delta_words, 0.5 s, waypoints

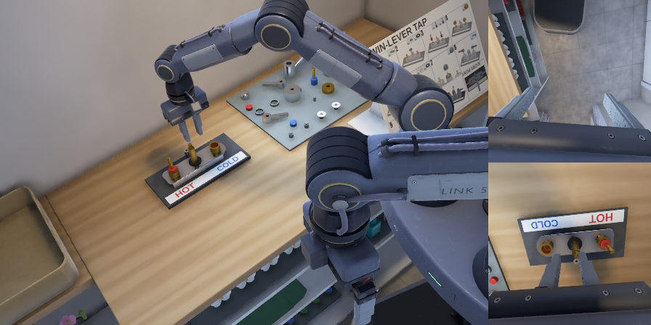R -256 830 944, -1 100 0, -82 -1 -58, 28. L 48 592 340, 0 100 0, 35 0 -94, 110. Base. Camera 974, -10 71 70, 99 14 0

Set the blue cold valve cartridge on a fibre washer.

R right 146 down 3 away 119 cw 2 L right 0 tipaway 0 B500500500
